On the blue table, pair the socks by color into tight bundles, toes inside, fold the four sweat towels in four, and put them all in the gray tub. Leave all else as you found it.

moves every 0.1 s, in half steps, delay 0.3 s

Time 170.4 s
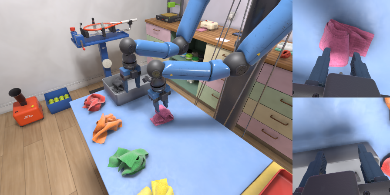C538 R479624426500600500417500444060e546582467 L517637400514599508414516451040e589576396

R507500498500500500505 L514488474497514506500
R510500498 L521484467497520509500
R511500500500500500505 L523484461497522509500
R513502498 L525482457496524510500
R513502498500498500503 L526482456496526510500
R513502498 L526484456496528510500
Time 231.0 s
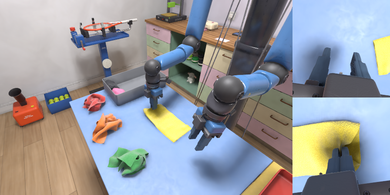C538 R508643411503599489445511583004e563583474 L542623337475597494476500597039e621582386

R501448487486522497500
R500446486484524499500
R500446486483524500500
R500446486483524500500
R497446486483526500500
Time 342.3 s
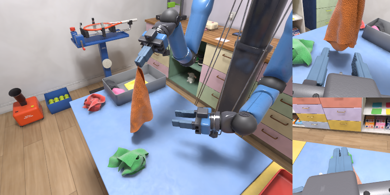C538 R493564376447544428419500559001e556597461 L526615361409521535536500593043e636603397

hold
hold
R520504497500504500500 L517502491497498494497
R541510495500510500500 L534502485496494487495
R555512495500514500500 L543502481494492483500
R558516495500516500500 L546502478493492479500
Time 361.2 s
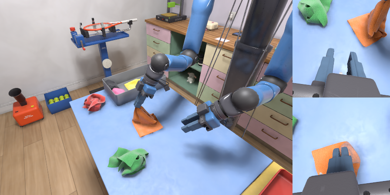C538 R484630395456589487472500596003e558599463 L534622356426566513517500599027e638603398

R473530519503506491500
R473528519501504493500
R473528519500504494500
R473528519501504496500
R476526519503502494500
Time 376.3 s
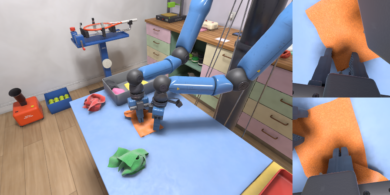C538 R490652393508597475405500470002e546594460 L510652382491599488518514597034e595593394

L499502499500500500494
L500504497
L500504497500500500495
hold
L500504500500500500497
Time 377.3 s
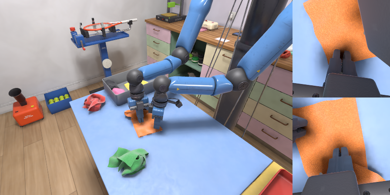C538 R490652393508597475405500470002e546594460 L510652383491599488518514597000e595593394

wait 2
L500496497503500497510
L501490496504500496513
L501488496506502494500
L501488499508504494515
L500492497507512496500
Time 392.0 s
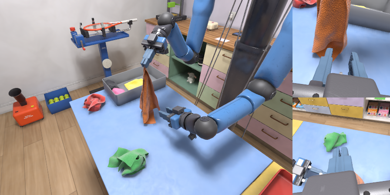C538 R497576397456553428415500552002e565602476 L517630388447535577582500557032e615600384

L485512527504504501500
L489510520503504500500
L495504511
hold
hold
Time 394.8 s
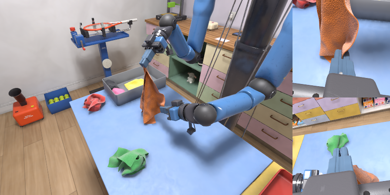C538 R495577401450552431434529569002e568602479 L517626386442552562579519558002e621601388

R496504510487520482500 L512478476477492503500
R496504510487520482500 L512478476476492502500
R497504509486518483500 L511478477477492500500
R497504509487518485500 L508478480479490502500
R497504509488518483500 L507478481477490503500
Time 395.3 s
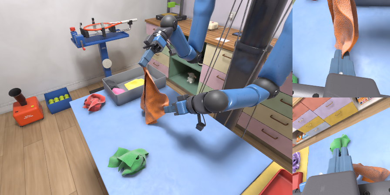C538 R494579404446552434455548575002e570603481 L521620379436563545574533559002e626602390

R497504509488518483500 L507478484477492503500
R497504509487518485500 L505476486479492502500
R499504510487518485500 L504474487479492502500
R499504510487518485500 L503474489477492503500
R499504510487518485500 L501472487477492503500
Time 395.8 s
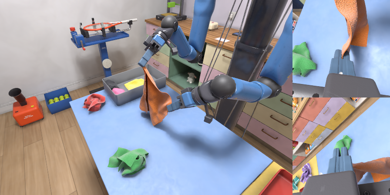C538 R493580406443553437477563574002e571603482 L523614374432569525568547556002e629603392

R499504510486520483500 L501470487477492503500
R500506511486520483500 L501468487476490505500
R500506511486520483500 L500468489475490503500
R500506511486520483500 L500466489475490503500
R500506511486518483500 L500466489476490505500
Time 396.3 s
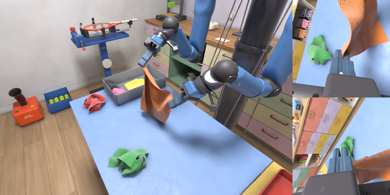C538 R493581409440554441499573568002e573603483 L523606371429570506563559551002e630603394

R500506511486518483500 L500466489477490503500
R502504510486518483500 L500466489477492503500
R502504510487518485500 L498468490477492503500
R502506510488518486500 L498472490479492502500
R502506510488516486500 L500472492480492503500
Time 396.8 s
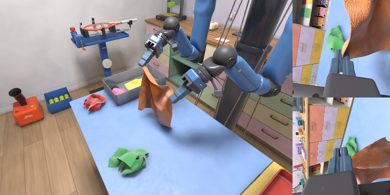C538 R493583412439556444523580555002e574603484 L523597368428567484557571541002e630603394

R502504510490514487500 L500474492480494503500
R500504508491512489500 L500478494483494503500
R500504506493510490500 L500480494487494502500
R501502504494508492500 L500484494490496502500
R500500503496506496500 L500490497493498502500
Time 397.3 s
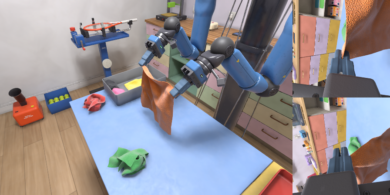C538 R493584415438558447541581541002e575603485 L523589366428560465552580530002e628603395

hold
hold
L500500500
hold
hold
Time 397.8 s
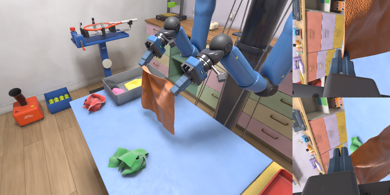C538 R493585415438559448545581537002e575603485 L523587365428558462551581528002e628603395

hold
hold
hold
hold
hold
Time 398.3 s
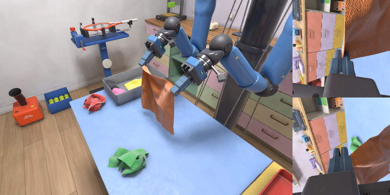C538 R493585415438559448545581537002e575603485 L523588365428558462551581528002e628603395

hold
hold
hold
hold
hold
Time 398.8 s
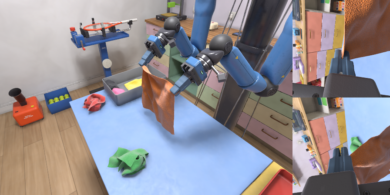C538 R493585415438559448545581537002e575603485 L523588365428558462551581528002e628603395

hold
hold
hold
hold
R507508507501500499500 L509506503501500499500
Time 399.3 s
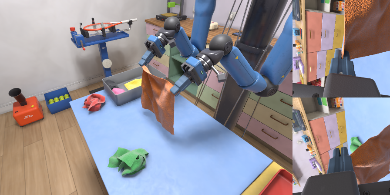C538 R493585415438559448545581537002e575603485 L523588365428558462551581528002e628603395

R513514512503498497500 L517514505501500496500
R516516515504498496500 L520518505503500494500
R516520515504500496500 L519520507503500494500
R513522512506500494500 L516522507503500491500
R510520507507500493500 L513522507503500491500
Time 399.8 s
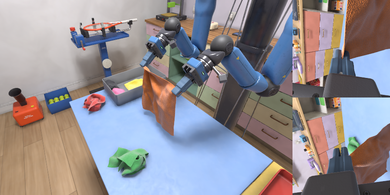C538 R496587417439561449546579539002e578603487 L526590366430561463553579529002e630603395

R504522504505500491500 L507524504505500491500
R500524500507500490500 L501526501507500490500
R493526496510500490500 L494526494505500489500
R483526489510500490500 L486528489505500486500
R474528484511502488500 L477530483507502484500
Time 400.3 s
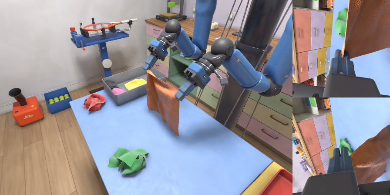C538 R498594419444568452552573544002e579603488 L528597367435568466560573532002e631603395

R469528481511502486500 L470530479508502486500
R466528478510500487500 L468530478508500486500
R466528478511500488500 L468530478508500486500
R469526481510500490500 L471528481507500487500
R471526481507500490500 L474526481505500489500
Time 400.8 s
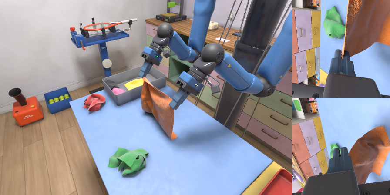C538 R491602414452578460560562550002e569602480 L522605363445578471569562537002e621602393

R473526482507500490500 L474526484505500489500
R470526482508500491500 L473528482504500490500
R470526482507500493500 L474528481504500490500
R471528481507500493500 L474528481505500491500
R471528481507500493500 L471528481505500491500
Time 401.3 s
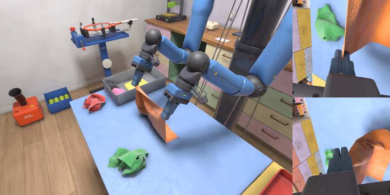C538 R482610409461586466565552555002e559600472 L514613357454585476576552540002e610599389

R471524481507500493500 L473526479504500490500
R473524482506502494500 L476524482503500491500
R474524484506502494500 L476524485504500493500
R476520485506500494500 L477522486504500493500
R477516486504500496500 L480518486503500494500
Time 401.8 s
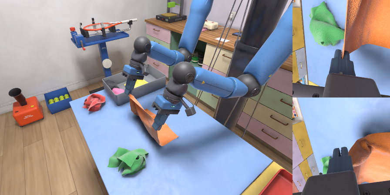C538 R474617403467590472569543558002e551597465 L506621352462590480580543542002e601595385

R483516489504500496500 L484516488503500494500
R489512492 L488512489
R493506496501500499500 L494506494501500499500
hold
hold
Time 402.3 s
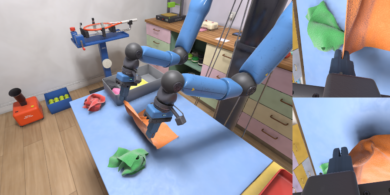C538 R468623399471593476571538560002e545594461 L500627348467593482582538543002e594592382

hold
R500498500
hold
hold
hold
R507506507499500501500 L510504507499500501500
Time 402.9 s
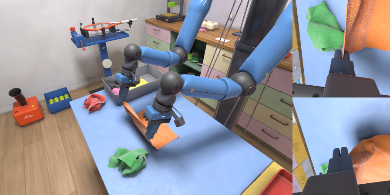C538 R468623399471593476571537560002e544594460 L500627348467593483582537543002e594592382

R516510512496500504500 L520506514497500503500
R524514518494500506500 L527508518497500506500
R527516521496500507500 L530510521496500507500
R527520521496500507500 L533512521495500509500
R527522521493500507500 L533514521495498509500
R529522519492502509500 L530516521495498509500
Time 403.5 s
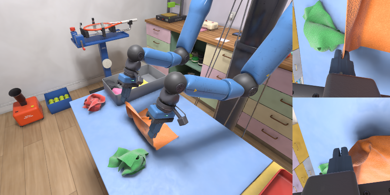C538 R472625402469591473570541559002e551597466 L505629351464591481581541543002e601596386

R530524521493502510500 L530518521496498510500
R532526522493502510500 L532522522495496511500
R532526522492502511500 L533524523493496513500
R532528522490502513500 L533526521493496513500
R530528521490500513500 L529526519493496513500
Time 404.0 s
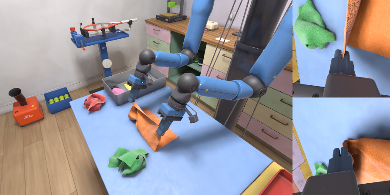C538 R480632408461586468566551555002e565602477 L513633357456586476576550542002e617601391

R526526519492500509500 L526524516492496511500
R523524517493502507500 L523522517493496510500
R520524514495504509500 L520524514495498509500
R520524514495504509500 L519522512496498507500
R520524514496502507500 L519522512496498507500
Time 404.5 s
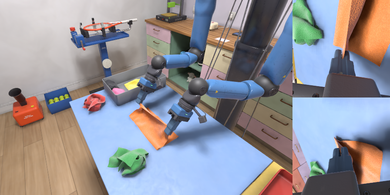C538 R488639413452579461561562550002e578603488 L521640363448579468568562540002e632603395

R519524512494502506500 L519520512496498507500
R516522512494502506500 L517518511496498507500
R514518511497502506500 L513516510497498506500
R511514508497502503500 L511514508499498504500
R509512505497502503500 L509512505499498504500
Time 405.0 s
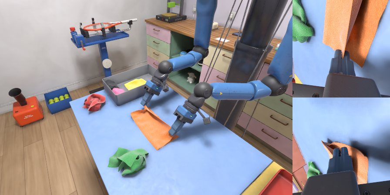C538 R494646417446573458558569544002e586602495 L527647367443573463562568539002e640603396

hold
R501502501 L501502501
hold
hold
R504494504 L503498500
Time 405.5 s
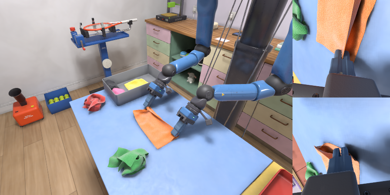C538 R496649418443571458557571542002e588601497 L529649368441571462559570539002e643603396

R509490508 L504494499
R512488511 L504492499
R513486512 L503494500
R513490512 L503496500
R510496510 L503496500
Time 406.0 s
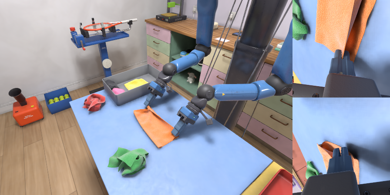C538 R498647420444571457557571542002e590601499 L529648368441571462560570539002e644603396

R510506507 L501500501
R510512507 L500504500
R510514507 L500506500
R509514505 L500506500
hold
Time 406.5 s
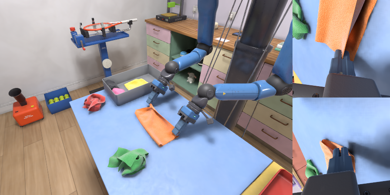C538 R501647422444571457557571542002e593600501 L530649369441571462560570539002e644603396

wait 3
R500500500500500500505 L500500500500500500510
L500498500500500500505
R499500501500500500506 L501498501499500501506
hold
L500500500500500500500
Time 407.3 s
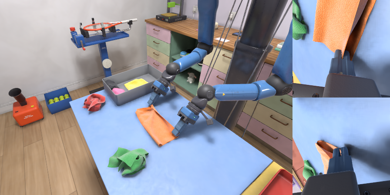C538 R502649423444571457557571542002e594600502 L530649369441571462560570539002e644603396

R500498500
R500498500500500500504 L500498500500500500504
hold
R500498500500500500503 L501500501500500500503
R499498501 L501498501
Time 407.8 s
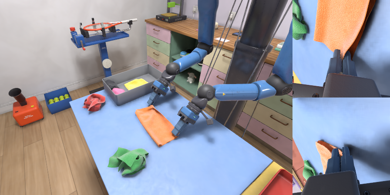C538 R502649423444571457557571542010e594600502 L530649369441571461559571539010e644603396

R499498504 L503498500
R499496507 L507496498
R497494511 L515494495
R495490520 L527492492
R495486523500500500503 L534490488500500500503
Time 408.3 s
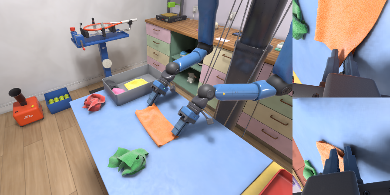C538 R502649424444571457557571542013e594599502 L530649369441571462559571539013e645602396

R495484520 L531486482
R496482513501498501509 L527484481500500500504
R499478504506494500500 L518482481503498500500
R499474496511490500514 L512480481507496498500
R496468490517484500500 L508476480510494498500
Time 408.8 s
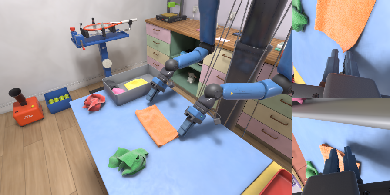C538 R500645429444571457556571543013e597599502 L538645365441571462559571539017e652601398

R496466487520480500505 L508474480511492500500
R498466484523476500500 L508474480514490500503
R497468483525474500506 L507474481516490498500
R497472483527474498500 L505476483514492500500
R497480483524476498503 L507480484513492498500
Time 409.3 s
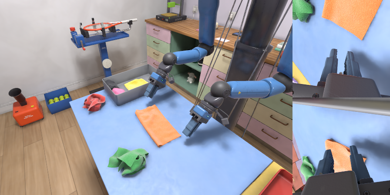C538 R500637427450577460549563560032e592601498 L541640360443574465557567548020e652601400

R500490483521476498500 L505480486511492497500
R501498482518476495500 L503484486510494498500
R501500479515476493500 L503486486508494497500
R502500477514474494504 L501486487508494497500
R504500476514474494500 L498486484508494497500
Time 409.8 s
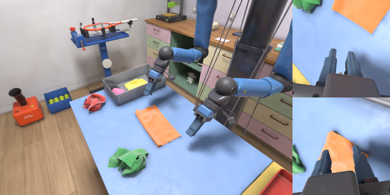C538 R499632421461586468530545584041e581603490 L543633355447580471554558561020e647602400

R504500473515474493500 L498488484510494496503
R504500470515474493500 L498488484510494496500
R505500469515474493504 L497488486508494497500
R508502469515472493500 L497488486508494497500
R508502469515472493500 L497490486508494497500
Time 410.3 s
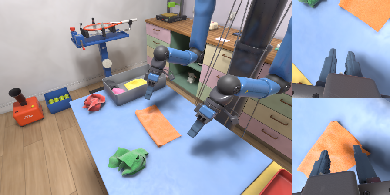C538 R500632414474593473510530595045e571603481 L543630351451584475552550569023e641603398

R506500467514474491500 L495490485508494497500
R506500467513476493503 L494490486507494496500
R508502469514476494500 L494490486507494496500
R508502469514476494500 L496490487507496498500
R508500469513478493500 L496490487507496498500
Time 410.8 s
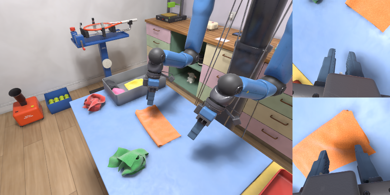C538 R502632406486597481489518598052e562601471 L542627348455587479549544575023e634603395

R508500472511478494504 L497492489506496497503
R507500473511480494500 L494492489506496497500
R505500474511482494500 L496494490506496497500
R505500477510482496500 L496494490504496499500
R505500480508484497504 L497494492504496499500
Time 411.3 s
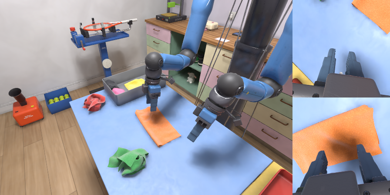C538 R504633398495599491468507594056e555597461 L540625344458589483547538580023e628603391

R505500483507488498500 L498494493504498499500
R503500489506490497500 L500496494504498499500
hold
R501500499
hold
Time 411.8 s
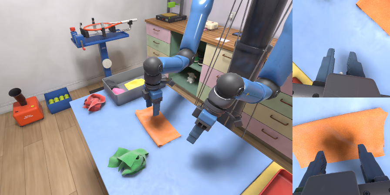C538 R506633392499600500454500589060e552594454 L539623342460591486545533583026e625602389

hold
R490490519499500504500 L495500517503492500500
R478482537496500507500 L489500531506484500500
R471476550495500509500 L487500543508480500500
R469470559495498511497 L485500550511476500500
